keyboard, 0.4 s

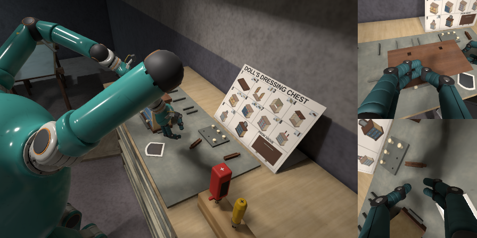R -2 601 716, 48 87 13, -45 37 -81, 24, tips 0 -21 146, 12 20 147, -12 20 146. L -159 492 922, 71 69 14, 20 0 -98, 0, tips 0 4 143, 12 -1 145, -12 0 144. Base. Camera 689, 0 60 80, 100 0 0

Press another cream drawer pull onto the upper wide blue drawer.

R> d94 f1 w5 k1 e17 j20 x1
